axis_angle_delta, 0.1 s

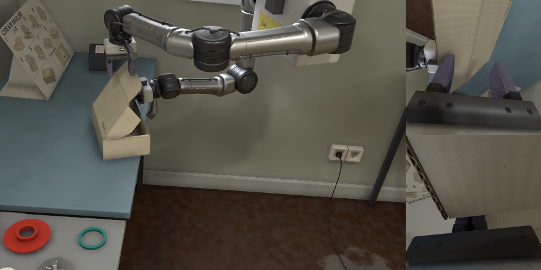R 560 -175 109, 99 -9 -11, 10 100 2, 2. L 590 -84 254, 0 0 -100, 100 -7 0, 56. Base. Camera 956 1243 965, -38 -73 -57, -91 40 10

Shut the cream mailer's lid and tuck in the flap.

right position: 0.0 0.0 0.0; rotation: 0.99 -0.01 -0.12 0.2; gripper: 0.4
left position: -1.3 0.1 -1.6; rotation: 0.69 0.18 -0.70 0.1; gripper: 5.6
base: 0.0 0.0 0.0
